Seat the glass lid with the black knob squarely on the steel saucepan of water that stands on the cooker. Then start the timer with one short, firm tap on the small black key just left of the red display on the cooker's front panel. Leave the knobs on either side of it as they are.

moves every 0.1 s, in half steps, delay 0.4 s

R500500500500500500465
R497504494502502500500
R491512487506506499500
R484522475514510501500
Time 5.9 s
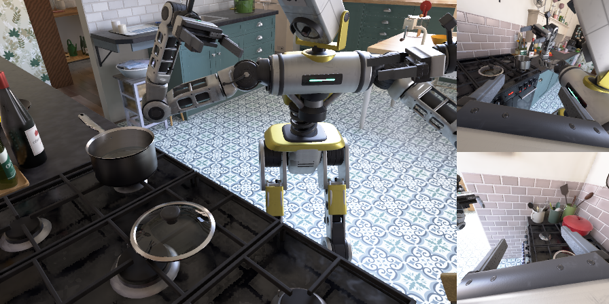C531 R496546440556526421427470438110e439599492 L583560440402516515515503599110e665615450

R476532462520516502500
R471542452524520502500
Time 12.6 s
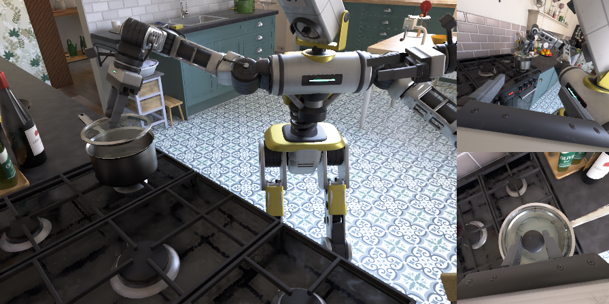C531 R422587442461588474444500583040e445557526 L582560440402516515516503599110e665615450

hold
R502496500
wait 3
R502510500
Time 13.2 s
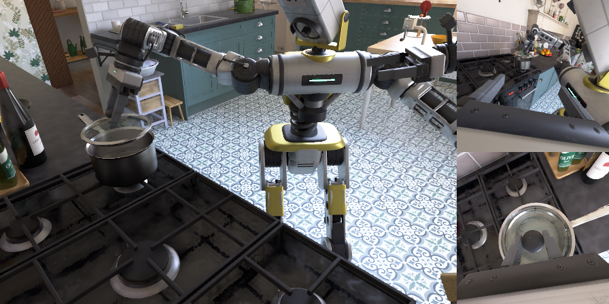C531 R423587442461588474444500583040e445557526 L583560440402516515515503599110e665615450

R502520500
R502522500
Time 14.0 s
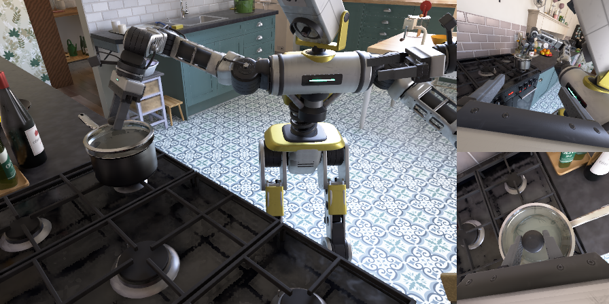C531 R423592442461588474444500583040e445558527 L583560440402516515515503599110e665615450

hold
hold
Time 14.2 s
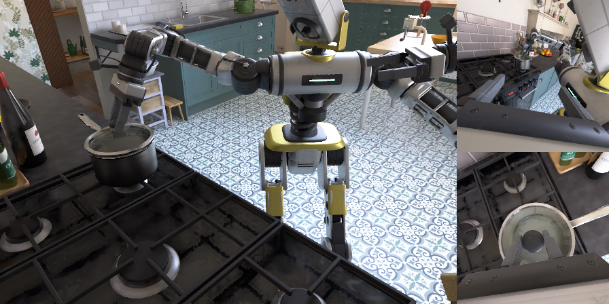C531 R423594441461588474444500583040e445558527 L583560440402516515515503599110e665615450

R500502500500500500535
hold
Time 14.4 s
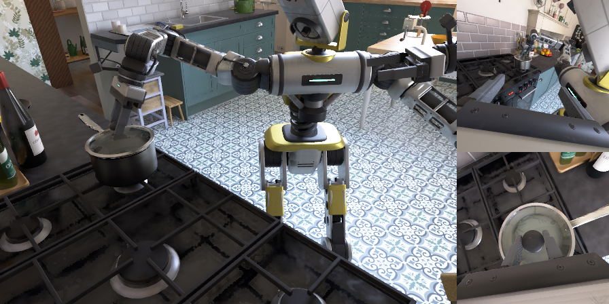C531 R423596442461588474444500583040e445558527 L582560440402516515515503599110e665615450

hold
hold
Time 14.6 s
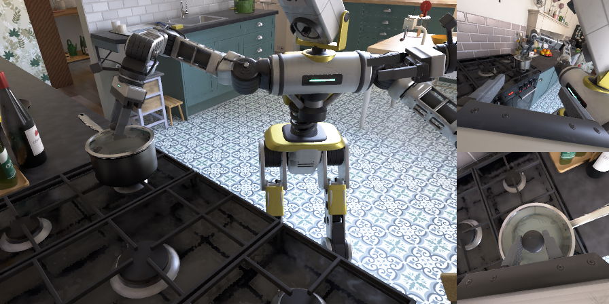C531 R423596442461588474444500583040e445558527 L583560440402516515515503599110e665615450

R502498500
R506488503
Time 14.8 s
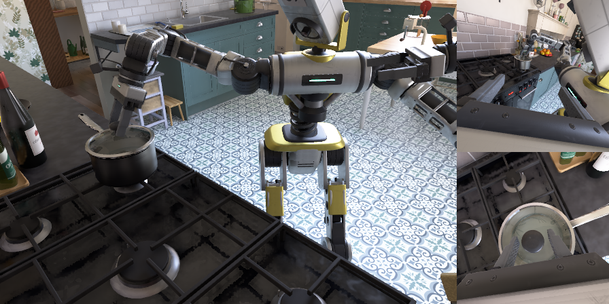C531 R423596442461588474444500583072e445558527 L583560440402516515515503599110e665615450

R513474509
R521452514
R528436519500500502500
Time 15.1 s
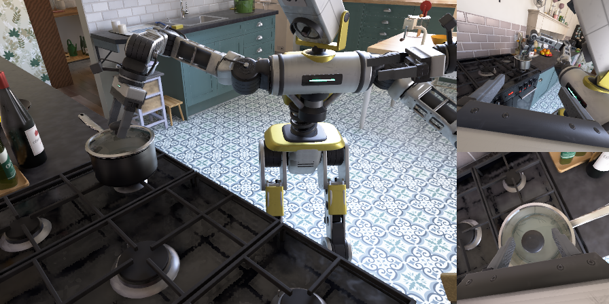C531 R423596442461588474444500583075e445558528 L583560440402516515515503599110e665615450

R532430521497500508500
R530432521493500513500
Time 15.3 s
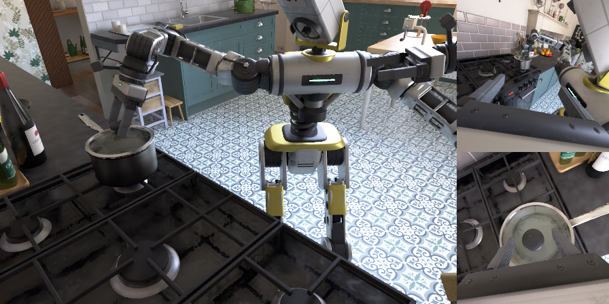C531 R424594442461588474444500583075e445558528 L583560440402516515515503599110e665615450

R524448516493500511500
R515466511495500507500
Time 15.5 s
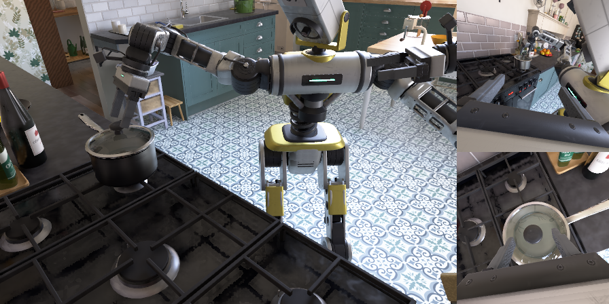C531 R426590443461588474444500583075e446557528 L583560440402516515515503599110e665615450

R509484505
hold
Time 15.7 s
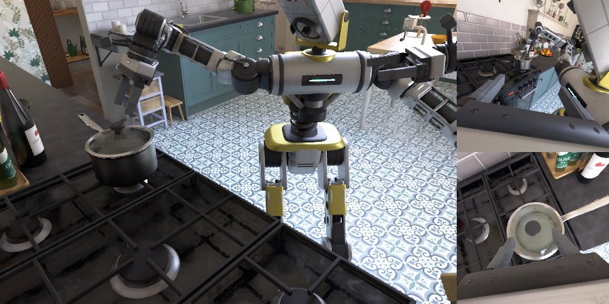C531 R429582446458587473444500583075e447555530 L583560440402516515516503599110e665615450

R500500500
hold
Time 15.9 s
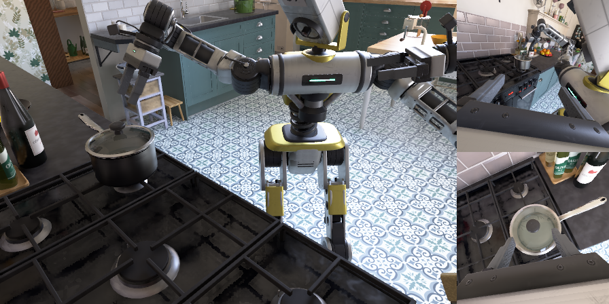C531 R433575448454584470444499583075e449553532 L583560440402516515516503599110e665615450

hold
hold
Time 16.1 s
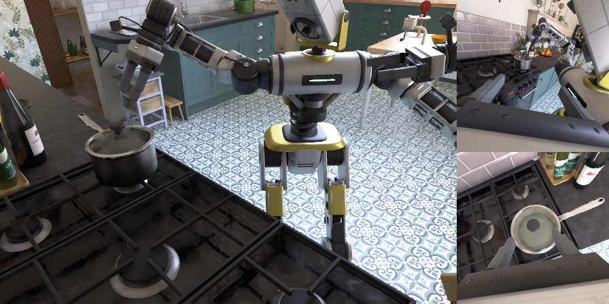C531 R433574448454583469444500583075e449553532 L583560440402516515516503599110e665615450

hold
R498500500
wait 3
L490510497502496498460
L475524494504492496460
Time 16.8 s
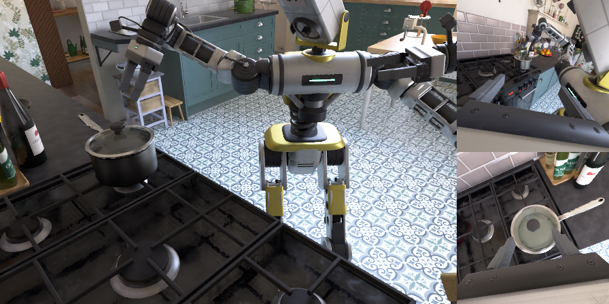C531 R433574448454583469444500583075e449553532 L583560440402516515515503599110e665615450

L461542490507488491460
L446556485509482489460
L436568484511480487460
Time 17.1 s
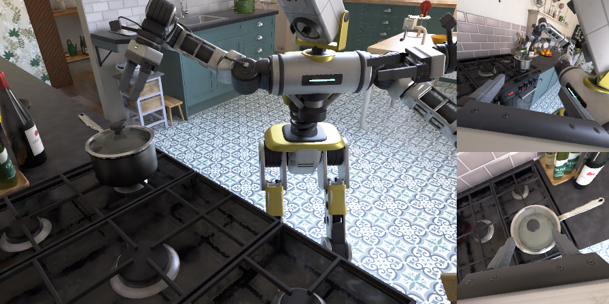C531 R433574448454583469444500583075e449553532 L583560440402516515515503599110e665615450

L432574482513478485468
L432578482513478485500
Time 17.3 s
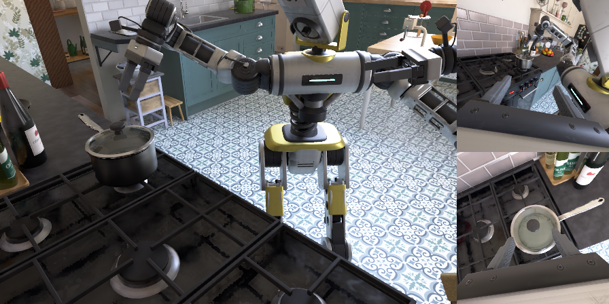C531 R433574448454583469444500583075e449553532 L580563440402518512513502599071e666615450

L432580484513478485500
L432582486513478485500e460520486
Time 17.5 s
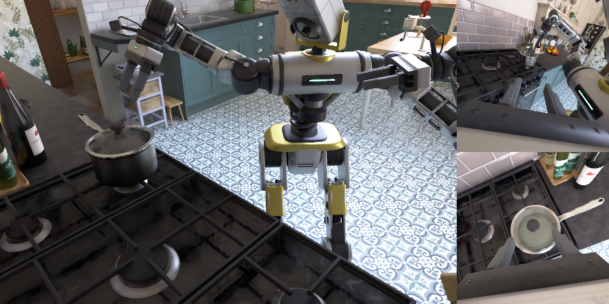C531 R433574448454583469444500583075e449553532 L576567438403521508508499600046e666616451

L434582486511480485500e450526485
L436582486511482485500
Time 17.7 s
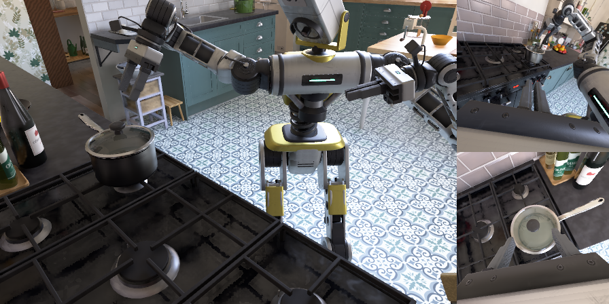C531 R433574448454583469444500583075e449553532 L567577436404527500498493600000e664617450

L438584486513482485500
L441586488513482485500
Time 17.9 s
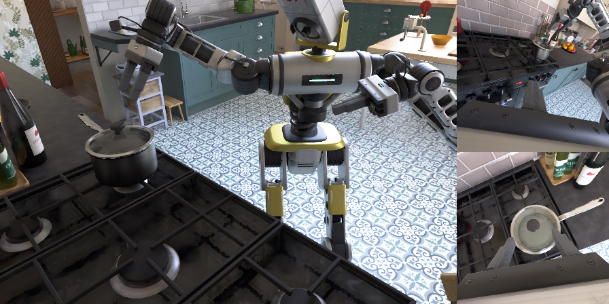C531 R433574448454583469444500583075e449553532 L559586434406533494490488599000e662618449

L441588488511482485500
L443588487511484485500
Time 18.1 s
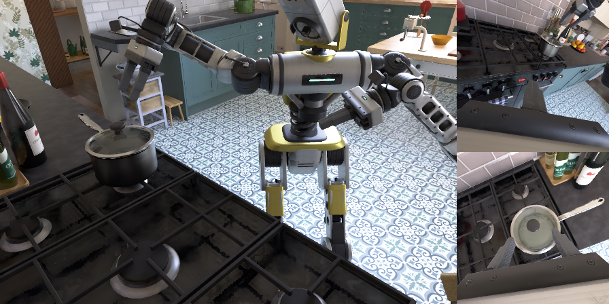C531 R433574448454583469444500583075e449553532 L552595433408538489482485597000e656621447

L445590489511484485500
L447592491509486485500
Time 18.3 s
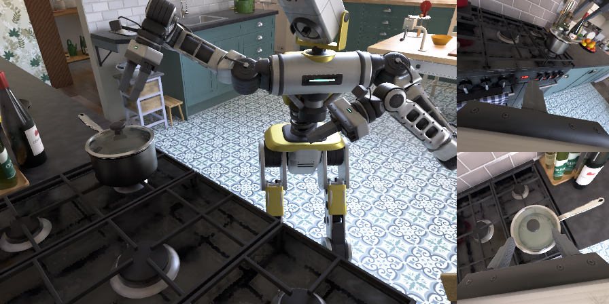C531 R433574448454583469444500583075e449553532 L547602432411542486476483596000e651624446

L451592491509486487500
L455594490509486487500
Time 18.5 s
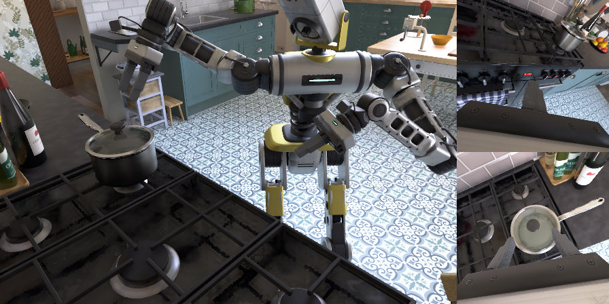C531 R433574448454583469444500583075e449553532 L538614430415549481467480592000e644628446

L457594492509488487500
L461588494507492489500
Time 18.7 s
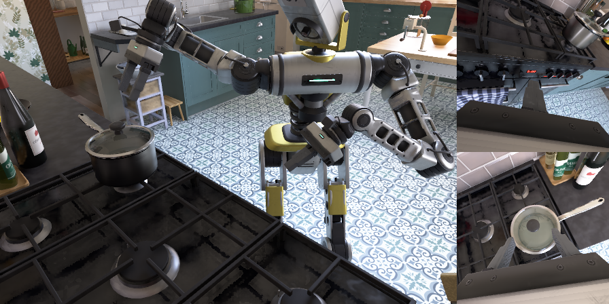C531 R433574448454583469444500583075e449553532 L532623429419555478461478589000e638631447

L467580495505494491500
L478560496504494496500
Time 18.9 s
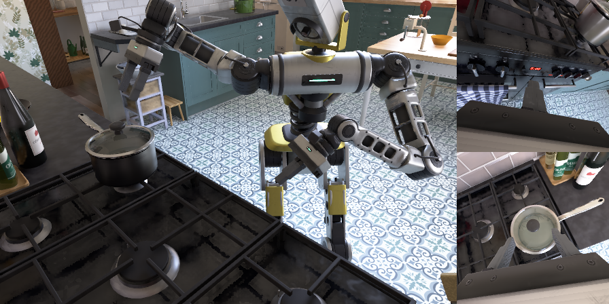C531 R433574448454583469444500583075e449553532 L528631428422558477457477587000e633634449

L485538495502496498500
L494520499502498498500
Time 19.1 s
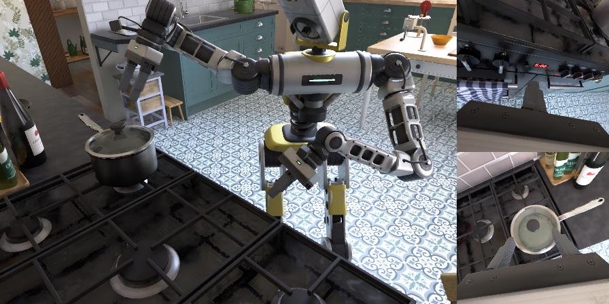C531 R433574448454583469444500583075e449553532 L522644427427564475450476584000e628637451

hold
hold
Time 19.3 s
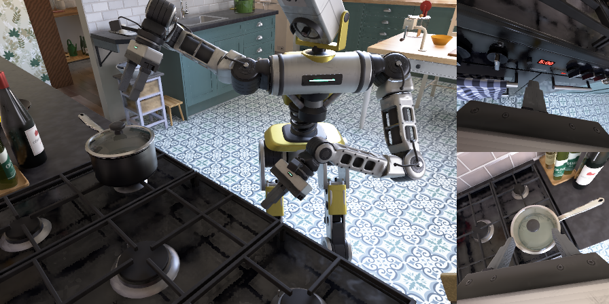C531 R433574448454583469444500583075e449553532 L518653426430567475448476582000e624639453

hold
L489498487
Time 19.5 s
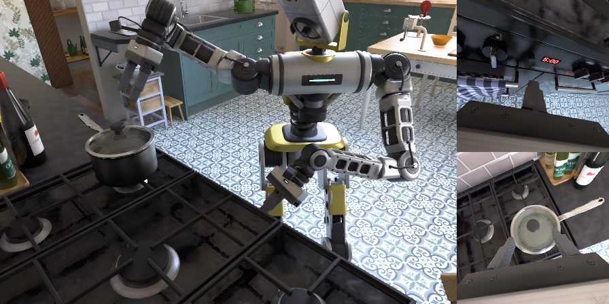C531 R433574448454583469444500583075e449553532 L516657426431568474446476581000e622640454

L475496474
L469496469
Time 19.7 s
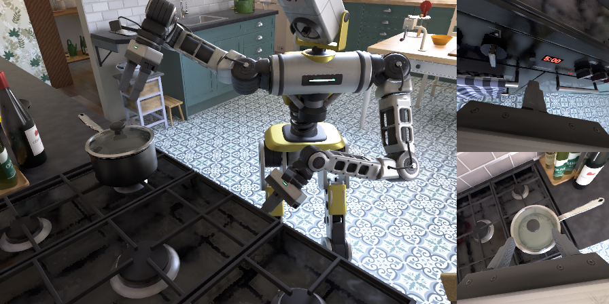C531 R433574448454583469444500583075e449553532 L516658426432568474446476580000e622640454

L471498471
L475498474
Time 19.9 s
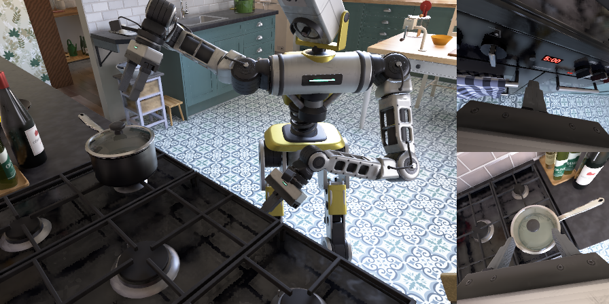C531 R433574448454583469444500583075e449553532 L516658426432568474446476580000e622640454

L480500480
L489500487
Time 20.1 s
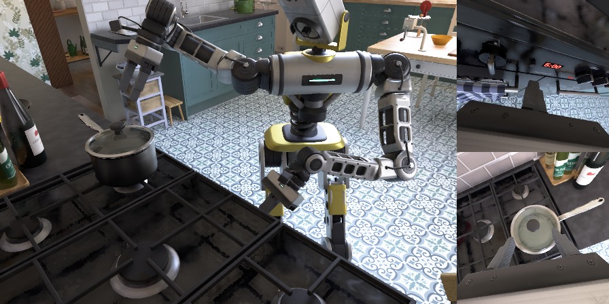C531 R433574448454583469444500583075e449553532 L514658423432568474446476580000e619639453

L498500498
L513500511
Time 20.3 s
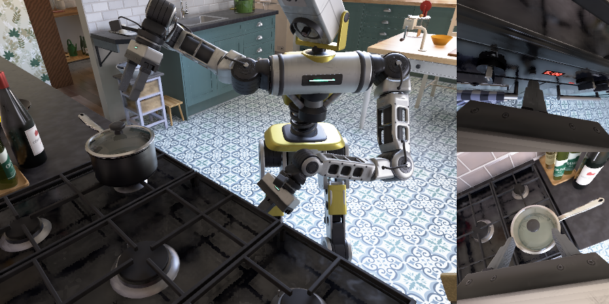C531 R433574448454583469444500583075e449553532 L510658419432568474446476580000e616637451

L527500526
L538500537
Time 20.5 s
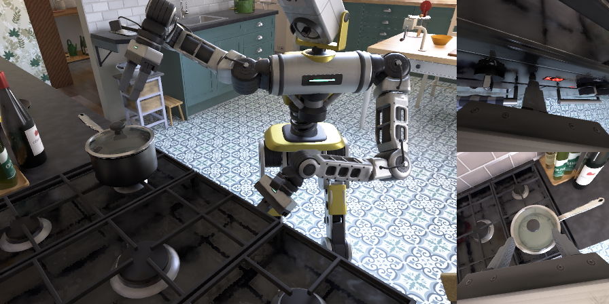C531 R433574448454583469444500583075e449553532 L508658417432568474446476581000e613636450

L542500540
L535502535
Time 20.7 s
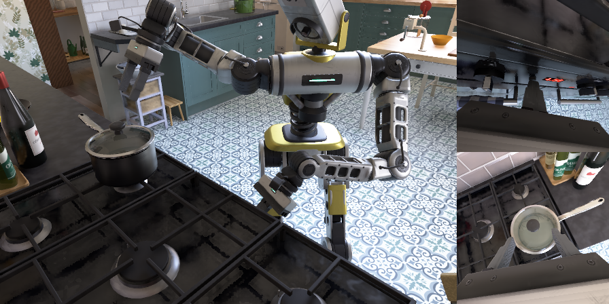C531 R433574448454583469444500583075e449553532 L508658418432568474446476580000e613636450

L525502526
L513500515
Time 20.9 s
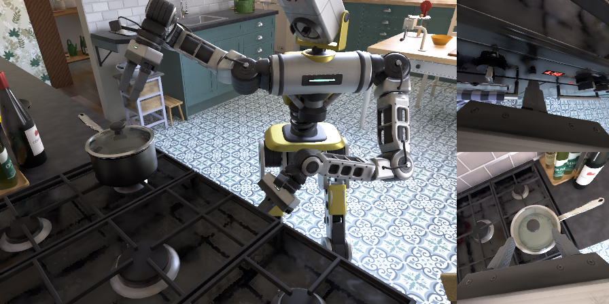C531 R433574448454583469444500583075e449553532 L511657421432568474446476580000e616637451

hold
hold
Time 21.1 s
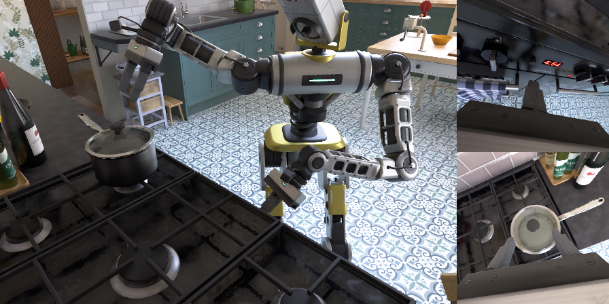C531 R433574448454583469444500583075e449553532 L516657425432568474446476580000e621639453

hold
L507488505500500500540
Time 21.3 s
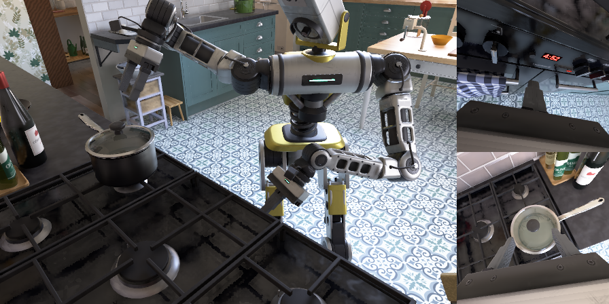C531 R433574448454583469444500583075e449553532 L518658428432568474446476580000e624640455

L513474515500500500540
L522458522500500500540
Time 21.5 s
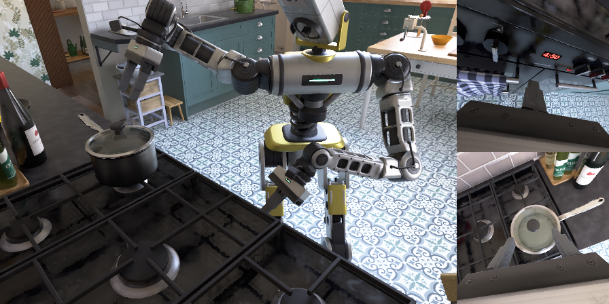C531 R433574448454583469444500583075e449553532 L519658428432568474446476580000e624641455

L529450527500500500540
L527458526500500500535
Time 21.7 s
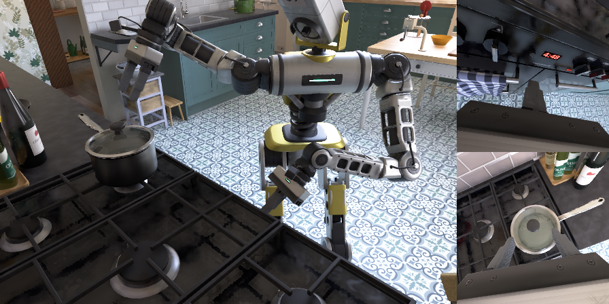C531 R433574448454583469444500583075e449553532 L519657428432568474446476580000e624641455

L518470518
L509484507
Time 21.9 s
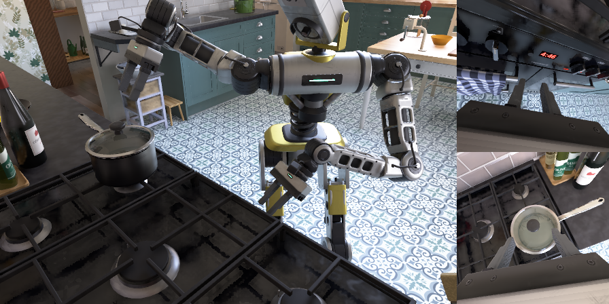C531 R433574448454583469444500583075e449553532 L521654430432568474446476580040e625640455

hold
L500500500
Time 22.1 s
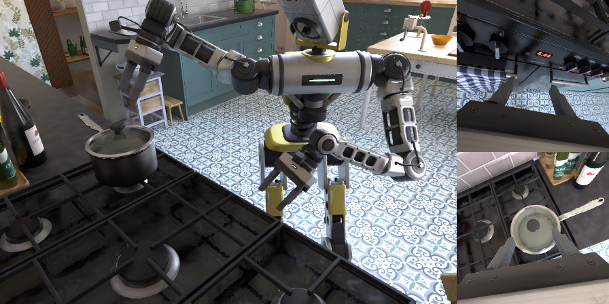C531 R433574448454583469444500583075e449553532 L524648433432568474446476581075e627640454

hold
hold
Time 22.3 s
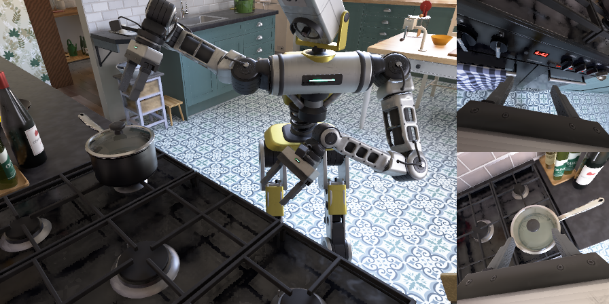C531 R433574448454583469444500583075e449553532 L526645435431568474446476580075e628640454

hold
hold
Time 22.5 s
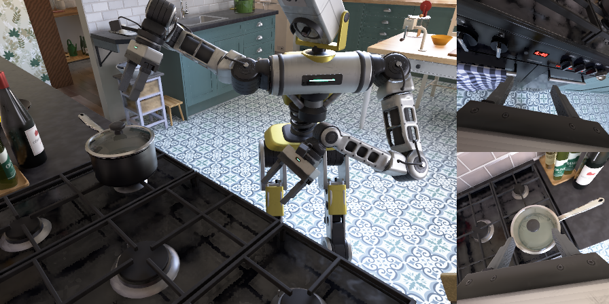C531 R433574448454583469444500583075e449553532 L526645435432568474446476580075e628639454

hold
hold
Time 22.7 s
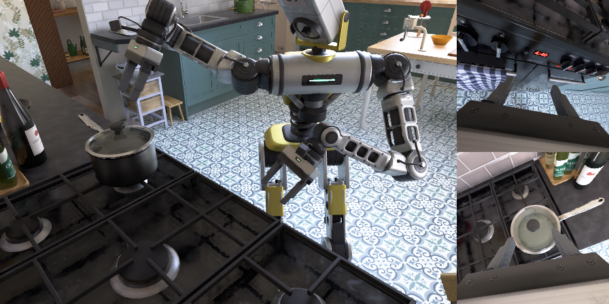C531 R433574448454583469444500583075e449553532 L526645435432568474446476580075e628639454

hold
hold
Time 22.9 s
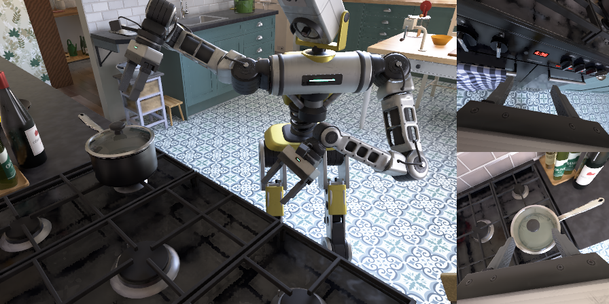C531 R433574448454583469444500583075e449553532 L526645435432568474446476580075e628639454

hold
hold
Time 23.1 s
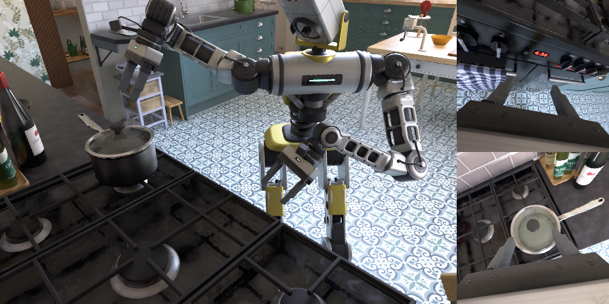C531 R433574448454583469444500583075e449553532 L526645435432568474446476580075e628639454

hold
hold
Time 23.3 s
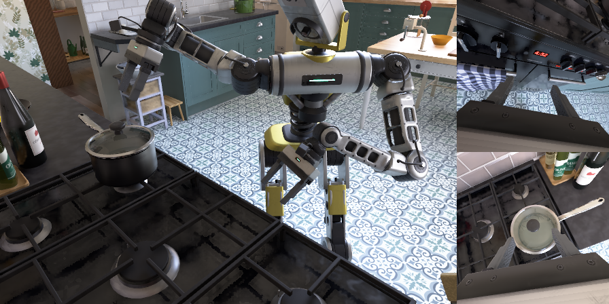C531 R433574448454583469444500583075e449553532 L526645435432568474446476580075e628639454

hold
hold
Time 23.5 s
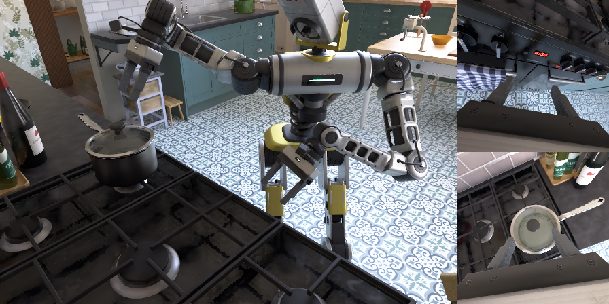C531 R433574448454583469444500583075e449553532 L526645435432568474446476580075e628639454

hold
hold
